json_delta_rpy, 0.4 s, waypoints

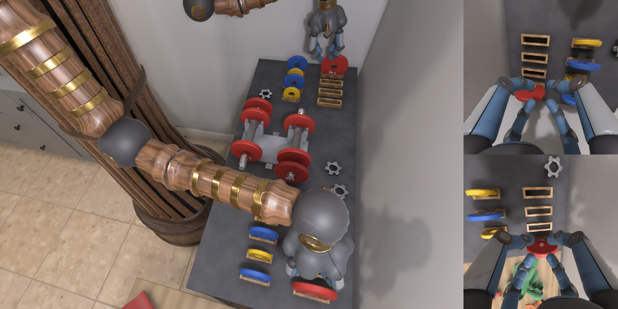R 685 -394 958, 15 1 -99, 67 -73 10, 43, tips 0 -31 179, 31 0 179, 0 31 179, -31 0 179. L 652 379 959, 17 -1 -99, -65 -76 -11, 41, tips 0 31 179, 31 0 179, 0 -30 178, -31 0 179. Base. Camera 583 -547 1621, -21 50 -84, 96 26 -9

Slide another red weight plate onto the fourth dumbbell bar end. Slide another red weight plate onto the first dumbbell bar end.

{"right": {"position": {"x": 18.1, "y": -52.7, "z": -34.3}, "rotation": {"roll": -0.3, "pitch": 8.5, "yaw": 1.9}, "thumb": {"thumb_x": 0.0, "thumb_y": -0.2, "thumb_z": -0.1}, "index": {"index_x": -0.1, "index_y": 0.1, "index_z": 0.0}, "middle": {"middle_x": 0.0, "middle_y": -0.2, "middle_z": 0.0}, "ring": {"ring_x": 0.4, "ring_y": 0.5, "ring_z": -0.2}}, "left": {"position": {"x": 47.9, "y": 58.2, "z": -33.7}, "rotation": {"roll": 0.3, "pitch": 9.0, "yaw": -3.8}, "index": {"index_x": 0.0, "index_y": 0.2, "index_z": 0.0}, "middle": {"middle_x": 0.2, "middle_y": 0.0, "middle_z": 0.0}, "ring": {"ring_x": 0.6, "ring_y": -0.3, "ring_z": 0.0}}}
